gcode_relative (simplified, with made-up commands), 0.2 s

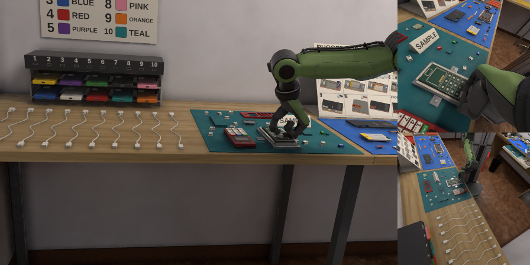R 362 -353 29, 35 -17 -92, -93 -21 -31, 4, tips 17 33 107, 18 59 108, 6 45 65, -10 42 58. Base. Camera 564 665 355, 3 -95 -31, -100 -5 7

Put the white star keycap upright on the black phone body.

G91 G1 X0.9 Y-0.1 Z-3.9 A0.0 B0.0 C0.0 S0.4
